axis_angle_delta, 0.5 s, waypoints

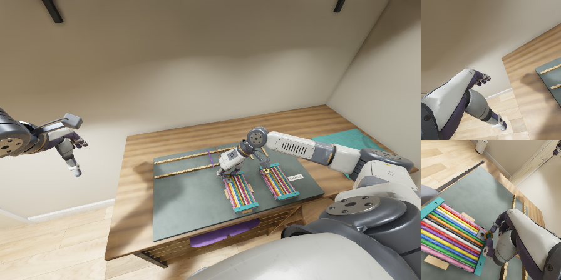R 413 -254 850, 0 -1 -100, 19 98 -1, 7, tips 18 31 107, 18 61 108, 6 44 64, -10 42 58, -22 41 53. L 546 201 1069, 0 0 -100, -100 0 0, 96, tips 15 12 123, 21 -106 124, 4 -106 125, -13 -107 122, -28 -104 102. Base. Camera 123 -34 1430, 64 -30 -71, -42 -91 0

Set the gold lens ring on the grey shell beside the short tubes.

right position: -0.4 0.2 -0.5; rotation: -0.97 0.24 0.10 3.7; gripper: 0.0; thumb: 0.0 0.2 -0.2; index: 0.1 -0.5 -0.3; middle: 0.0 0.0 0.0; ring: 0.0 0.0 0.0; little: 0.0 0.0 0.0
left position: 0.0 0.0 0.0
base: 0.0 0.0 0.0
